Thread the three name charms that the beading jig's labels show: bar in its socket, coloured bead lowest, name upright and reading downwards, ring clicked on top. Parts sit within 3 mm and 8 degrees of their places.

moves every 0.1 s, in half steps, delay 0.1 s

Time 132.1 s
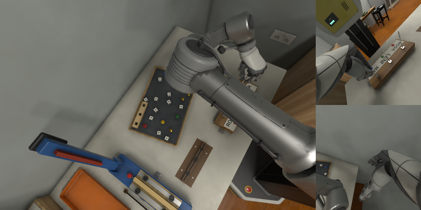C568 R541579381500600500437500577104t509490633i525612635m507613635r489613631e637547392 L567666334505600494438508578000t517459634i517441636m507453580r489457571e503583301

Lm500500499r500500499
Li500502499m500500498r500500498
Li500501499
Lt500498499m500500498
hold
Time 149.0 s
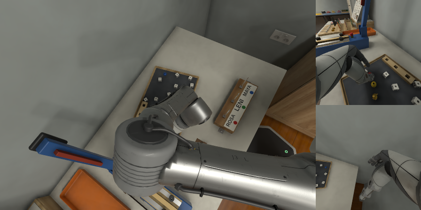C568 R540579381500600500437500577104t509490633i525612635m507613635r489613631e637547392 L471680287459585534564499577014t515470634i516427636m507453580r489457571e479572250

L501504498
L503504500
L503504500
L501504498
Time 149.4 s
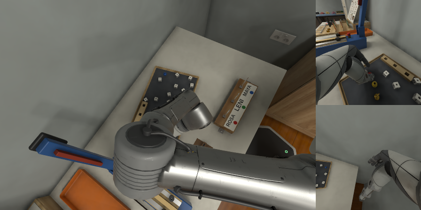C568 R540579381500600500437500577104t509490633i525612635m507613635r489613631e636547391 L471681287459584536566500575014t515470634i516427636m507453580r489457571e479573250

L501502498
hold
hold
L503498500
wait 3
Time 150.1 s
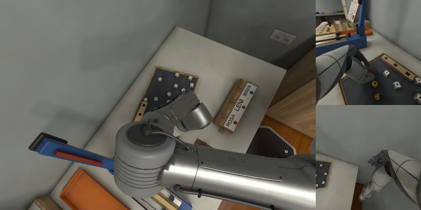C568 R540579381500600500437500577104t509490633i525612635m507613635r489613631e636547391 L471682287459584536566500575014t515470634i516427636m507453580r489457571e479573250

hold
L503518500t500498500i500502500
L501536498t501496500i500505500
L501530498t501496500
L503514500t500496500i500505500
